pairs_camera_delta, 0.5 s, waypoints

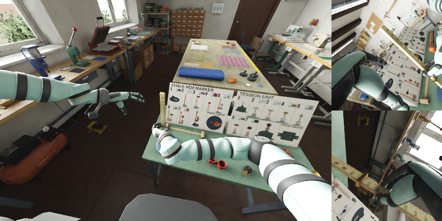R -15 84 581, 31 -32 90, -95 -17 27, 15, tips 14 25 105, 17 53 106, 3 53 105. L -145 -16 506, 42 51 75, -81 58 6, 81, tips 13 10 103, 18 -89 104, 3 -89 105. Base. Camera 666, -1 -72 -70

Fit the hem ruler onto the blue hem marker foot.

R: position x=+0 y=+6 z=+6 rotation rx=-0.1 ry=+0.0 rz=+0.1 grip=-14 thumb thumb_x=+0 thumb_y=+14 thumb_z=-4 index index_x=+0 index_y=-7 index_z=-2 middle middle_x=+0 middle_y=-6 middle_z=-2 | L: position x=+0 y=+0 z=-1 rotation rx=+0.1 ry=+0.3 rz=-0.3 | base forward=+0 left=+0 turn_left=+0.0
